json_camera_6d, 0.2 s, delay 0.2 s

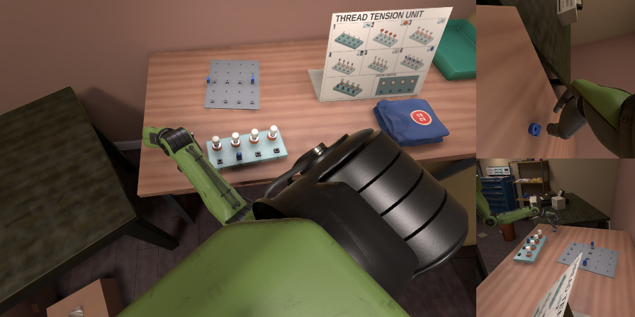R -263 -76 773, 1 -25 97, -100 -1 1, 14, tips 15 26 124, 15 67 125, 6 44 74, -10 41 66. Base. Head -40 62. Camera 680, 0 -47 -88
{"arm": {"position": [-0.263, -0.076, 0.773], "rotation": [-0.010, 0.969, 0.247, -1.000, -0.012, 0.006], "gripper": 0.014, "thumb": [0.015, 0.026, 0.124], "index": [0.015, 0.067, 0.125], "middle": [0.006, 0.044, 0.074], "ring": [-0.010, 0.041, 0.066]}, "base": [0.000, 0.000, 0.000], "head": [-0.698, 1.082]}

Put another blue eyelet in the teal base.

{"arm": {"position": [-0.234, -0.068, 0.774], "rotation": [-0.017, 0.953, 0.303, -1.000, -0.021, 0.011], "gripper": 0.014, "thumb": [0.015, 0.027, 0.125], "index": [0.016, 0.068, 0.126], "middle": [0.006, 0.044, 0.074], "ring": [-0.010, 0.041, 0.066]}, "base": [0.000, 0.000, 0.000], "head": [-0.697, 1.082]}
